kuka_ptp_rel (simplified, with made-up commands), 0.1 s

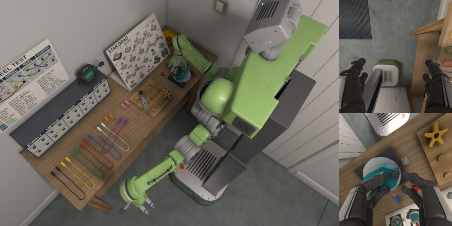R joints -4 0 26 88 119 150 61, 479 -169 82, 0 1 -100, 49 87 0, 26, tips 18 -21 147, 18 21 147, -18 21 146, -18 -20 147. L joints 80 -21 67 70 112 158 -148, 151 567 152, 1 -1 -100, 100 0 1, 126, tips 18 74 147, 18 -74 147, -18 -74 147, -18 74 147. Torso joints 783. Base. Camera -26 639 1309, 26 -39 -88, -79 -62 4

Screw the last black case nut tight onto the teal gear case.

R: PTP_REL {A1 0.00, A2 -1.07, A3 3.36, A4 -1.08, A5 -2.98, A6 3.42, A7 -2.97}
R: SET_ring({ring_x 0.0, ring_y -1.2, ring_z 0.1})
